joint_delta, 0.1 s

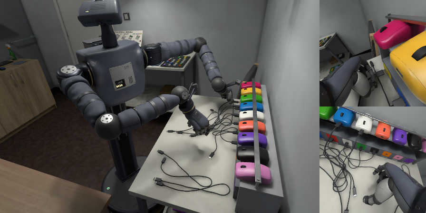R joints 73 3 -84 90 -124 75 -102, 463 164 91, -31 19 -93, 93 27 -25, 50, tips 15 2 124, 15 91 125, 6 43 74, -10 40 66, -21 39 59. L joints 89 82 -120 110 -136 92 -14, 387 569 34, 28 22 -93, 50 -86 -6, 0, tips 19 -39 106, 19 -52 108, 6 -45 62, -10 -43 56, -22 -42 51. Torso joints 688. Base. Camera 947 -409 672, -69 51 -51, 63 77 -8

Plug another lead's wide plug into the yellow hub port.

R500500500500500500500501t500500500i500500500m500500500r500500501l500500500 L499498500496500497499500t500492495i502509494m500500500r500500500l500500500 B500500500
